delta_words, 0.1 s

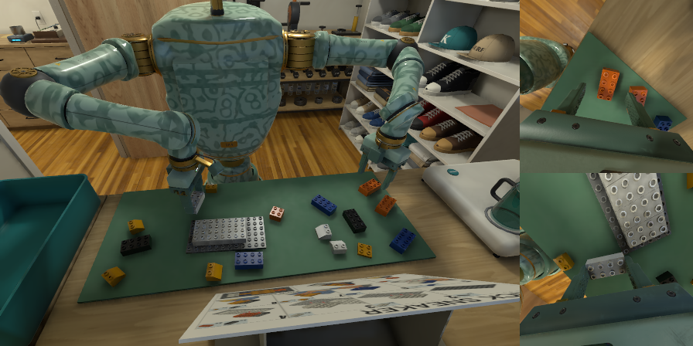R -171 467 438, 0 100 0, -17 0 -99, 62. L 336 466 528, -1 100 0, 55 0 -84, 71. Base. Camera 1366, 0 65 76, 100 0 0

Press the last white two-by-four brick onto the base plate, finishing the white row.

R right 44 up 15 near 21 ccw 4 close 10 L right 0 B500500500
